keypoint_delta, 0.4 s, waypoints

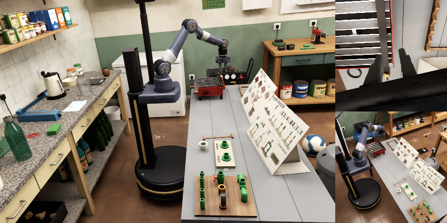R 394 691 2082, 0 100 -1, 99 0 15, 31. Base. Camera 914, -5 44 90, 99 10 0

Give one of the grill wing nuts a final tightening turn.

R506518605509500480493500522 B500500500
